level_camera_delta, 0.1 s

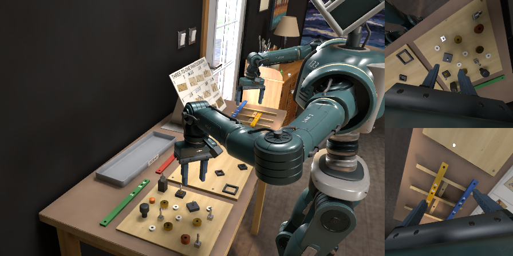R 301 539 1455, -1 100 0, -95 0 -30, 110. L 27 529 771, -1 100 1, -91 0 -41, 45. Base. Camera 642, 2 43 90, 100 -4 0

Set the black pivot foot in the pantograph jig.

R500500500 L502534503499502499500 B500500500
